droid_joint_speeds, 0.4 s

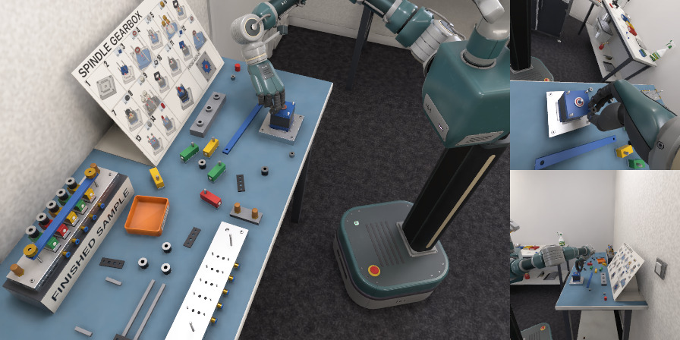R joints 119 42 -125 84 -29 75 92, 518 -140 105, -1 0 -100, -38 93 0, 7, tips 16 38 123, 24 60 125, 6 59 126, -10 43 56, -22 42 51. Torso joints 602. Base. Camera 713 699 915, -11 -60 -79, -99 17 0

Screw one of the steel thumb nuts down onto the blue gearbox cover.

[0.59, 0.26, -0.54, 0.80, -0.64, -1.29, 2.07, 1.00, -0.001, -0.003, 0.000, -0.001, -0.002, -0.003, 0.000, 0.000, 0.000, 0.000, 0.000, 0.000, 0.000, 0.000, 0.000, 0.001, 0.000, 0.000, 0.000]
